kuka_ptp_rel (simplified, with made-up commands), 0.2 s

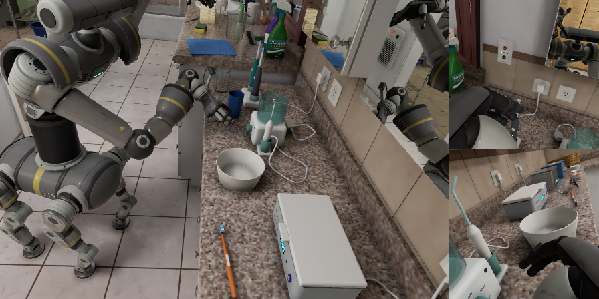R joints 91 -7 -66 96 -21 -115 141, 723 115 86, 78 30 -55, 35 -94 -2, 62, tips 12 2 105, 20 77 105, 5 77 105, -8 34 55, -18 33 50. L joints 51 116 44 131 98 -83 127, 542 242 415, 60 -44 -66, -57 -82 2, 81, tips 13 10 103, 18 -89 104, 3 -89 105, -11 -90 102, -24 -88 86. Torso joints 95. Camera 925 -796 626, -18 78 -59, 95 29 10

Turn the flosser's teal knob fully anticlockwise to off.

R: PTP_REL {A1 -3.42, A2 -1.70, A3 5.53, A4 3.00, A5 -2.20, A6 0.02, A7 -3.43}
R: GRIP(69.1)
R: SET_thumb({thumb_x 0.0, thumb_y -2.0, thumb_z 0.0})
R: SET_index({index_x 0.0, index_y 1.9, index_z 0.0})
R: SET_middle({middle_x 0.0, middle_y 2.5, middle_z 0.0})
L: PTP_REL {A1 -0.03, A2 0.05, A3 0.00, A4 -0.06, A5 -0.01, A6 0.03, A7 -0.02}
